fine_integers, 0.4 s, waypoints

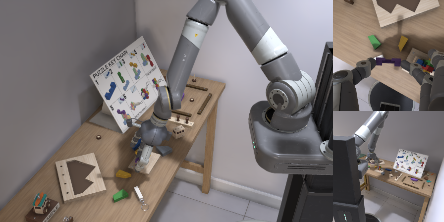R 550 -4 120, 39 15 -91, 5 -99 -14, 55, tips 0 -41 176, 30 95 176, 0 38 178, -30 95 176. Base. Camera 408 1078 1164, 3 -80 -60, -100 -4 0
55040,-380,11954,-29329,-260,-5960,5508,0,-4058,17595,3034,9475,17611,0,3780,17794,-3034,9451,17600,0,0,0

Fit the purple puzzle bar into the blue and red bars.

54968,-5213,12542,-27580,-6661,-6544,4026,0,-3252,17477,3034,9441,17626,0,2554,17579,-3034,9413,17616,-4,0,-5
